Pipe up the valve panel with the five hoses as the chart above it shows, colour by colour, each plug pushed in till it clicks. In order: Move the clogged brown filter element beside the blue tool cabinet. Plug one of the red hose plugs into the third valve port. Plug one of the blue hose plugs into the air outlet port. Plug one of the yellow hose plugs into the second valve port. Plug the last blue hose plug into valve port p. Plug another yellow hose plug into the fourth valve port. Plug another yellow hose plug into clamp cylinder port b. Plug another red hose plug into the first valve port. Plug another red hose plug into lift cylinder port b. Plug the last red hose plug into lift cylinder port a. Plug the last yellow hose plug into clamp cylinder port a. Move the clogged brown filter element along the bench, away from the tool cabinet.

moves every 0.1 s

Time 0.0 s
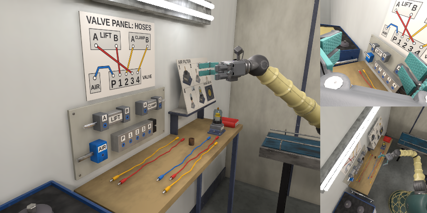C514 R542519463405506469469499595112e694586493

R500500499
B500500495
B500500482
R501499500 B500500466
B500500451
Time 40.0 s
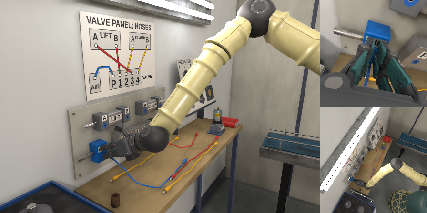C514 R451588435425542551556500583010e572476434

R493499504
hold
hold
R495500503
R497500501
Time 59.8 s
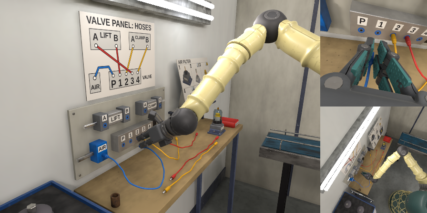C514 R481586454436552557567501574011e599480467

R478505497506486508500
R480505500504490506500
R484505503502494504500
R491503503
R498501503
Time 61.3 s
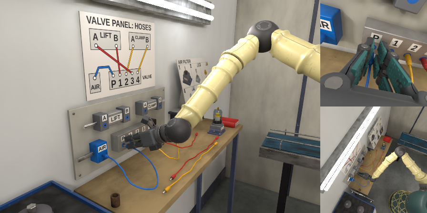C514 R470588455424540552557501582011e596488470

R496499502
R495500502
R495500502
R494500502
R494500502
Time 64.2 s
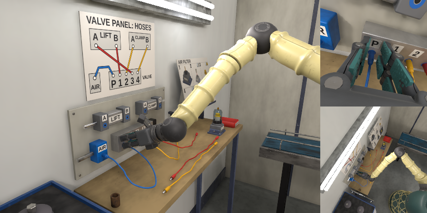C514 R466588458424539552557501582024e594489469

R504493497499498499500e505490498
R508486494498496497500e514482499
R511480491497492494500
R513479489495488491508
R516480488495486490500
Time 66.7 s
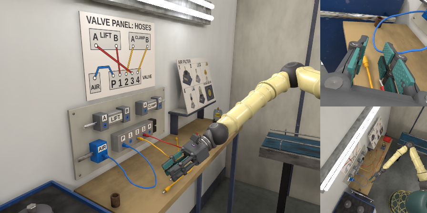C514 R509605428422543454449499586032e650527505

R500500498
hold
hold
R498507498500500500497
R497513496500500501500
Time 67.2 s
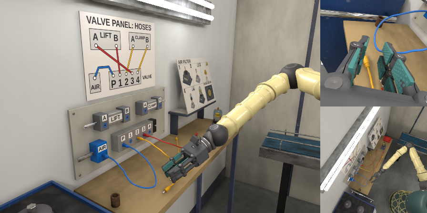C514 R508607427422543454448499586028e650529505

R496517496
R497518498499499501500
R498514498
R500510499
hold
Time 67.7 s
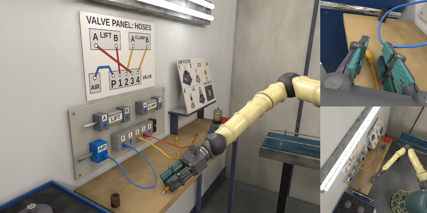C514 R507615426423542453447499585029e648539506

R500501499
hold
R500500500500500500471
hold
hold
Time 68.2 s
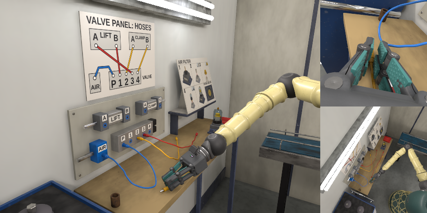C514 R508614426422542453447499585010e649540506

hold
hold
hold
R498492502
R496484507
R494473514
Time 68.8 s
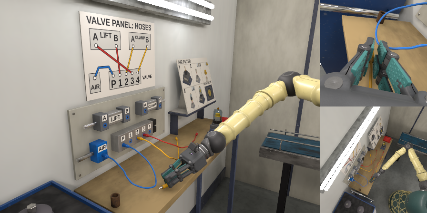C514 R507612427422541453448499585010e649537506

R492466518501501499500
R492467519501503497500
R493472517502506495500
R493476515503507494500
R494479513504509493500
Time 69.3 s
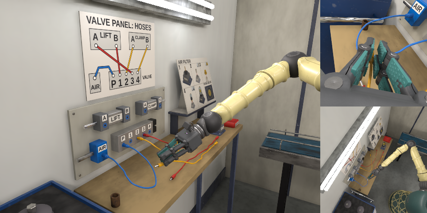C514 R503595438422547459454500589010e648513502

R494481512504511491500
R494482514504513490500
R493481517504515490500
R494481520503516490500
R494482523502516491500
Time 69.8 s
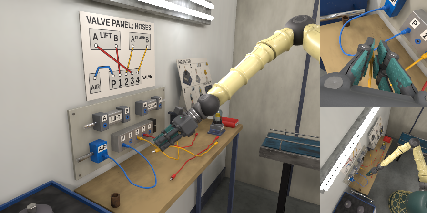C514 R500585447423561482477500597010e638478484

R495482526502517493500
R495482529501518495500
R495484531501518497500
R497487531501518500500e490479475
R498491532501518503500e497493492
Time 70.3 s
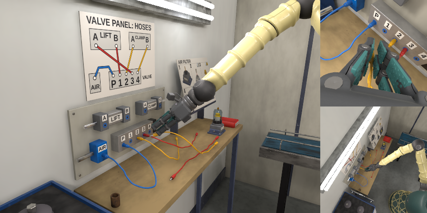C514 R497575464426566507509499600010e631458465

R499495533501518506500e503506508
R500500532502517508500e506518520
R500504530503516509500e508527527
R501508527504515510500e505533530
R501512524505515510500e501536530
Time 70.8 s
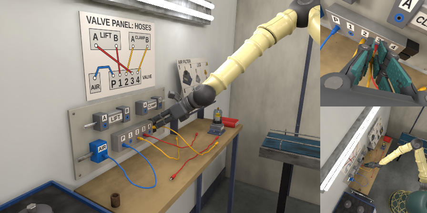C514 R497575480423555533539500592010e633467474

R500518523505514510500e495540528
R501525523505512509500
R500525518504508507500
R499520511502504504500
R500512505
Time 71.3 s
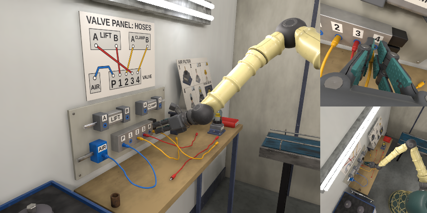C514 R496586491424541550555500584010e629484485

hold
R499500498
hold
hold
hold
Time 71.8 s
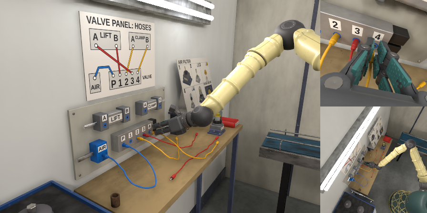C514 R496587491424541550555500584010e629486486

R500500500500501500500
R499501502500504499500
R498502504500506499500
R498502504500505499500
R497500503
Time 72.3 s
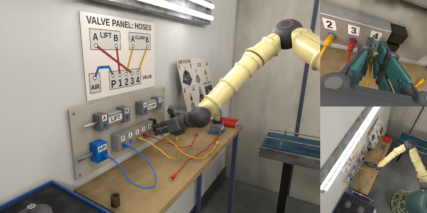C514 R495588493428542555560500580010e625485484

R497499503
R495499502
R495500502
R494500503
R494500503
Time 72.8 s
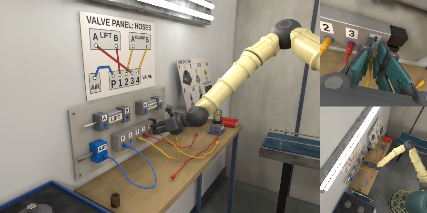C514 R493588494428542555560499580010e624485484

R494500503
R494500504
R492500505
R491500505
R492500505e494502499
